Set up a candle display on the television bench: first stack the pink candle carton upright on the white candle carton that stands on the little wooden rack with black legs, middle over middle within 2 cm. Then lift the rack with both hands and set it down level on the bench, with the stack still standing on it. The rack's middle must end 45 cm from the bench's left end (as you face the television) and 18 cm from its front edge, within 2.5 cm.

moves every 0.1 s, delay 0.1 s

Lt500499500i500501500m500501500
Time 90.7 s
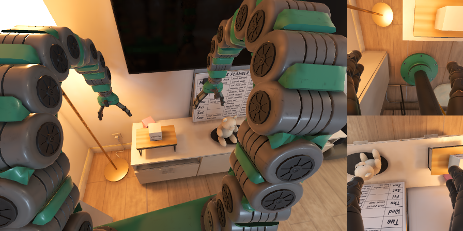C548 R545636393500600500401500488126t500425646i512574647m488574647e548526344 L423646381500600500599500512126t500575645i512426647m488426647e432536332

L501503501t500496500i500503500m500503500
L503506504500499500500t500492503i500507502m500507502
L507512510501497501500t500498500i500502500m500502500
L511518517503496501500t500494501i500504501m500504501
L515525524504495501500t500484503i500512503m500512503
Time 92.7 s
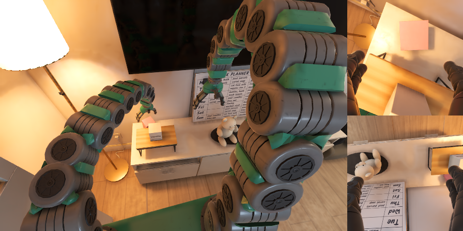C548 R545636393500600500401500488126t500425646i512574647m488574647e548526344 L449705433485597520586503552122t500570645i512431647m488431647e452599370

L499542526507494502500
L496537522506495501500
L496529516505495501500
L497519511
L498510507503499501500
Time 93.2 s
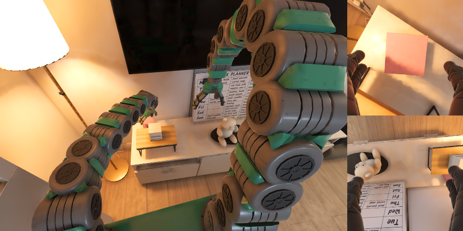C548 R545636393500600500401500488126t500425646i512574647m488574647e548526344 L448726445479595525579501562122t500570645i512431647m488431647e452626376

hold
hold
hold
L499501500t500499500
L498504500t500493500i500506500m500506500
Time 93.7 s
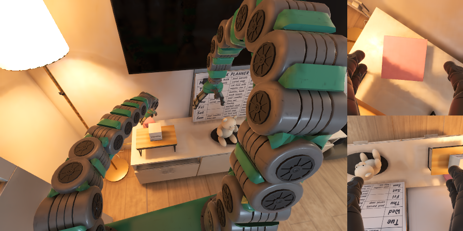C548 R545636393500600500401500488126t500425646i512574647m488574647e548526344 L448729447478594527578500563122t500570645i512431647m488431647e452629376

L498509501500501500500t500488500i500511500m500511500
L497518502500503500500t500489500i500511500m500511500
L497525503500503500500t500499501i500501500m500501500e498523502
L497527502500502500500t500490502i500507502m500507502e503522502
L498526500t500502500i500502500m500502500e506519502
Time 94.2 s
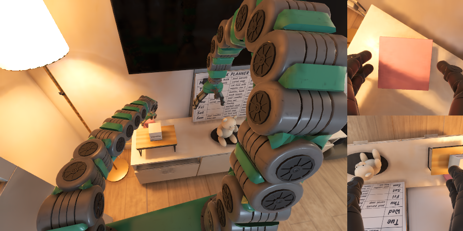C548 R545636393500600500401500488126t500425646i512574647m488574647e548526344 L446737448479594527580500560103t500560646i512440647m488440647e451636377

L500520499t500500499e506514501
L501512500t500502499i500498499m500498499e506507500
Lt500486500i500508500m500508500
Lt500499499i500500499m500500499
L499500500t500494500i500505500m500505500
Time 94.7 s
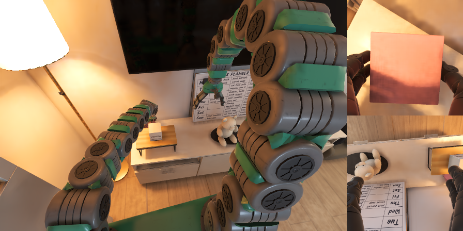C548 R545636393500600500401500488126t500425646i512574647m488574647e548526344 L446744448480594527580500560090t500553646i512446647m488446647e454643377

Lt500507499i500496499m500496499
L500500500t500504500
hold
hold
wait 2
Lt500494499i500506500m500506500
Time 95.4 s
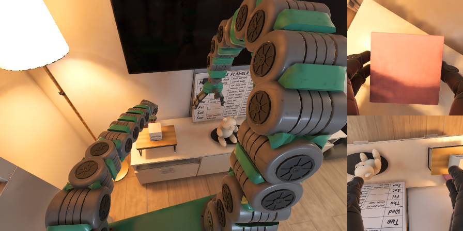C548 R545636393500600500401500488126t500425646i512574647m488574647e548526344 L446744448479594527580500560097t500558646i512444646m488444646e454643377

hold
Li500506500m500506500
Lt500498500i500506500m500506500
Li500506500m500506500
Lt500498500i500506500m500506500
Lt500497500i500501500m500501500
Lt500495501i500505501m500505501
Lt500483500i500513500m500513500
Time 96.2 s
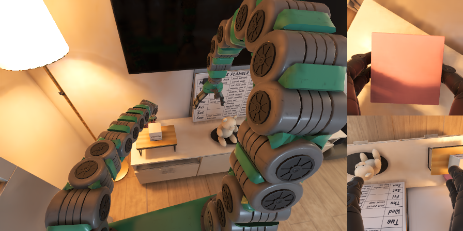C548 R545636393500600500401500488126t500425646i512574647m488574647e548526344 L446744448479594527580500560082t500551645i512452646m488452646e454643377

Lt500472497i500523498m500523498
L500497500t500470496i500524497m500524497
L500491500t500469495i500526496m500526496
L500479501
L500467500i500525497m500525497
L500454500
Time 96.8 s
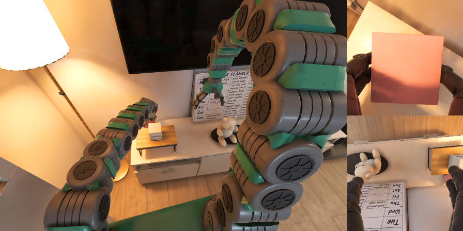C548 R545636393500600500401500488126t500425646i512574647m488574647e548526344 L446739448479594528580500560077t500549645i512454646m488454646e454639378

L500445501
L500445500
L500444501
L500452500499500500500
L500463500
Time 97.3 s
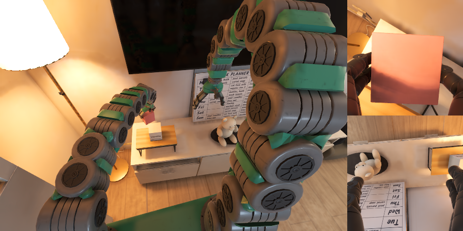C548 R545636393500600500401500488126t500425646i512574647m488574647e548526344 L446711448479594528580500559077t500549645i512454646m488454646e455613377

L500475501
L500486502
hold
L500499500
hold
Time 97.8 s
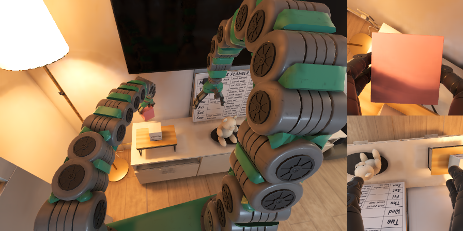C548 R545636393500600500401500488126t500425646i512574647m488574647e548526344 L446703448480594528580500559077t500549645i512454646m488454646e455604376

hold
R499503500501501500500t500505500i500495500m500495500 L501495497500501500500
R497508501502502501500t500511500i500489500m500489500 L503489493500503500500
R495516501504503502500t500512500i500489500m500489500 L506480487500505500500
R493524502505504503500t500510499i500489499m500489499 L509474479500508500500
R490532505507506504500t500507500i500489500m500489500 L512465474500510500500
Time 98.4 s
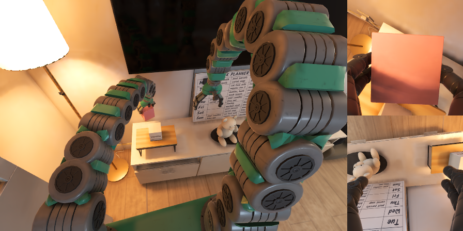C548 R544640393499600503400499490112t500435646i512564647m488564647e548528344 L447699445481594529583500556077t500549645i512454646m488454646e456598373

R488539507509507505500t500506500i500489500m500489500 L514463470499511500500
R487543506510507505500t500505500i500488500m500488500 L516463466498512500500
R486545508511507505500t500506500i500489500m500489500 L518466464498513500500
R486546509511506506500t500507500i500489500m500489500 L519474461498513500500
R486547509510506506500t500508500i500490500m500490500 L520482459499513500500
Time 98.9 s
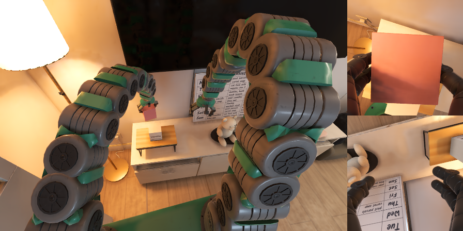C548 R537661397492598518400491502086t500444646i512548647m488548647e549540350 L455681429487594533593500537077t500549645i512454646m488454646e461573360

R485548508510505506500t500509500i500495500m500495500 L520492458499512500500
R485548507510504506500t500509500i500496500m500496500 L519502461498510500500
R485547508511504506500t500509500 L515510469498508500500
R485546508511503506500t500500499i500496500m500496500 L510516479498505500500
R487541504510502506500t500510499i500489499m500489499e518550515 L505517488498503500500
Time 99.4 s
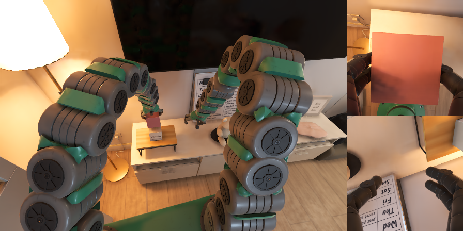C548 R530684402484593533402481508067t500455646i512539647m488539647e551562361 L464678410493594535598500519077t500549645i512454646m488454646e467563347

R489533503508502506500t500503500i500499500m500499500e520545511 L502514496
R492523502506501504500t500511499i500495499m500495499e516533506 L501509499
R495514502505501503500t500499500i500505500m500505500e510522503 L500504500
R498506502e506511501 L500501500
Re503504500
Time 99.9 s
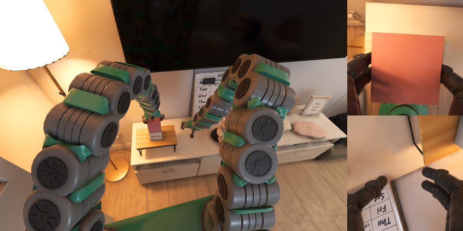C548 R524702404477586546405470508051t500465645i512533646m488533646e558582367 L466685406495594534599500515077t500549645i512454646m488454646e468567348

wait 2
Lt500477497i500519498m500519498
Lt500492500i500507500m500507500
Lt500501500i500499500m500499500
L500499500t500501500
L500498499t500501500i500498500m500498500
L501496498t500501500i500498500m500498500
